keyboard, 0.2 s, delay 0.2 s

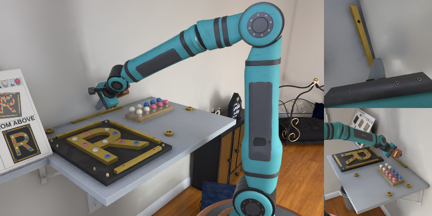R -285 396 1124, -53 71 46, -53 -71 47, 0. Camera 437, 0 33 94, 100 -1 0

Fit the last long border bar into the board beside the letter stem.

> f7
